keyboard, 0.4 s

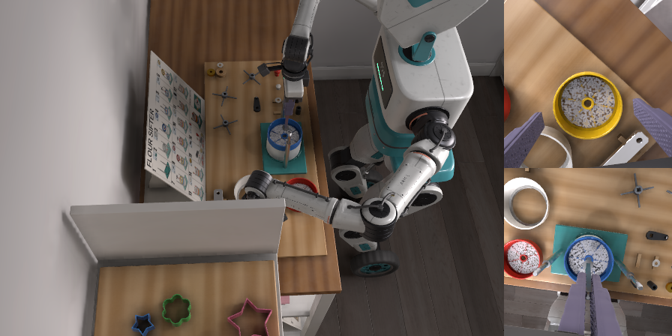R 138 1334 979, 0 100 0, -5 0 100, 7. L 47 1492 669, 0 100 0, -61 0 -80, 128. Base. Camera 1569, 2 86 50, 100 -2 0

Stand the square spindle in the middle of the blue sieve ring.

R> f27 w1 x7
